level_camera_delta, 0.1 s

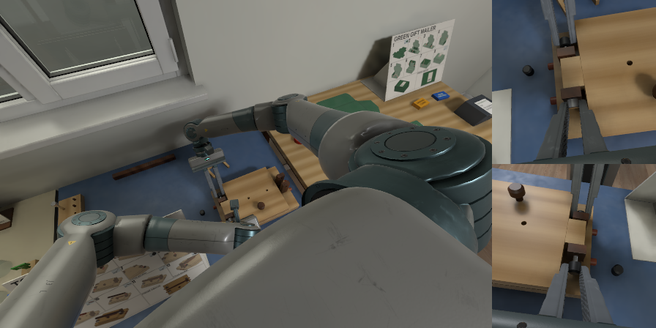R -108 765 357, 26 77 -58, -91 0 -41, 19. L -52 767 235, -20 88 43, 91 0 41, 17. Base. Head -39 57. Camera 818, 0 84 54, 100 0 0

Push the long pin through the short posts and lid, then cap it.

R503500495500500500481 L500500500500500500483 B500500500 E500500
